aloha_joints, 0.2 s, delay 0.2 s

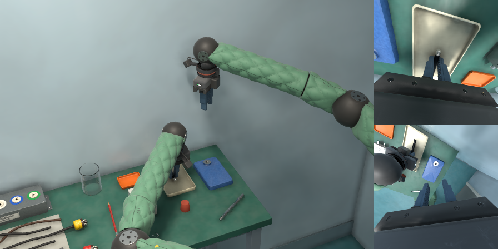R joints 104 -4 -82 46 95 -105 -168, 933 186 287, 0 0 -100, 64 -77 0, 32. L joints 85 47 -82 87 80 -87 39, 920 330 23, 16 0 -99, 0 100 0, 11. Torso joints 536. Camera -558 855 1364, 76 -30 -58, -38 -92 -2
[1.479, 0.819, -1.423, 1.514, 1.389, -1.515, 0.688, 0.10, 1.822, -0.062, -1.428, 0.805, 1.663, -1.826, -2.933, 0.29, 0.536]

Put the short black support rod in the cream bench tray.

[1.471, 0.819, -1.422, 1.512, 1.384, -1.509, 0.687, 0.00, 1.821, -0.061, -1.427, 0.807, 1.663, -1.827, -2.932, 0.29, 0.536]
